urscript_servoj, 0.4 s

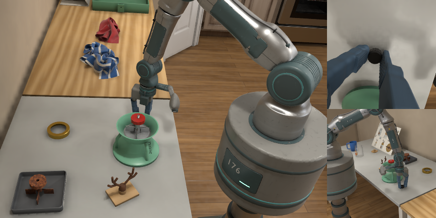R joints 75 59 107 0 14 -111, 160 -488 16, 0 0 -100, -58 81 0, 26. Torso joints 274. Base. Camera 870 352 920, -55 -57 -61, -77 63 10
servoj([1.3115, 1.0219, 1.8635, 0.0030, 0.2480, -1.9356])
rq_move(181)
set_torso([0.274])
set_base([0.000, 0.000, 0.0000])

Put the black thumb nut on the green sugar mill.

servoj([1.3122, 0.8343, 1.9356, 0.0017, 0.3625, -2.1233])
rq_move(254)
